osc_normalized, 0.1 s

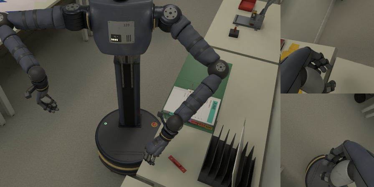R 353 -331 961, 13 60 -79, -17 -77 -62, 13, tips 15 33 124, 21 61 126, 4 61 126, -13 62 122, -27 63 109. L 539 164 848, 10 6 -99, -47 88 1, 28, tips 15 -25 124, 21 -68 125, 4 -68 125, -13 -68 122, -27 -70 110. Base. Camera 1191 121 1990, -68 -2 -73, -3 100 0

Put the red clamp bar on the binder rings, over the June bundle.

[0.000, 0.000, 0.000, 0.000, 0.000, 0.000, 0.74, 0.000, 0.000, 0.000, 0.000, 0.000, 0.000, 0.000, 0.000, 0.000, 0.000, 0.000, 0.000, 0.000, 0.000, 0.000, -0.012, 0.170, -0.024, 0.021, -0.008, 0.049, 0.42, 0.000, 0.000, 0.000, 0.000, 0.000, 0.000, 0.000, 0.000, 0.000, 0.000, 0.000, 0.000, 0.000, 0.000, 0.000, 0.000, 0.000, 0.000]
